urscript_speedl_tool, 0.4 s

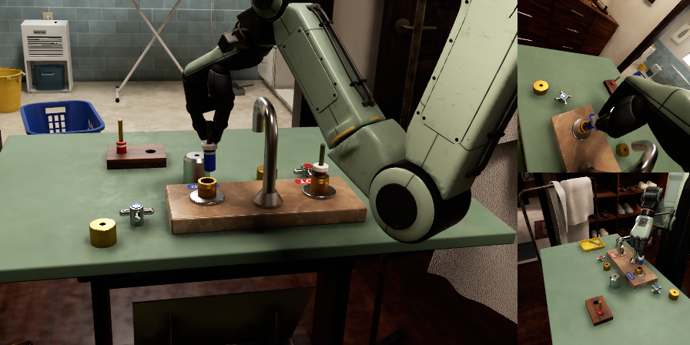R -67 322 939, 1 100 0, -76 1 66, 0, tips 20 45 148, 22 67 150, 8 54 75, -14 51 67. Base. Camera 1278, 2 39 92, 100 -4 0

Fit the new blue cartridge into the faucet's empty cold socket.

speedl(in_tool([0.000, 0.001, 0.009, 0.00, 0.00, 0.00]), a=5)
rq_move(255)
set_thumb([0.000, 0.000, 0.000])
set_index([0.000, 0.000, 0.000])
set_middle([0.000, 0.000, 0.000])
set_ring([0.000, 0.000, 0.000])
set_base([0.000, 0.000, 0.000])
